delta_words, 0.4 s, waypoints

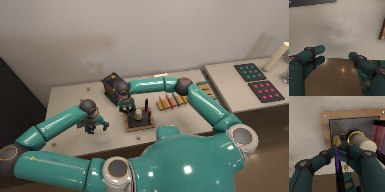R -72 845 498, 6 100 0, 98 -6 19, 0, tips 0 -9 144, 12 7 146, -12 7 145. L -233 830 373, -1 100 -1, 98 1 19, 46, tips 0 32 145, 12 -31 147, -12 -31 147. Base. Camera 953, 2 80 59, 100 -3 0

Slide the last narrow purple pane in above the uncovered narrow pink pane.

R down 3t500501500i500499500m500499500 L right 0 open 1t500500500i500500500m500500500 B500500500
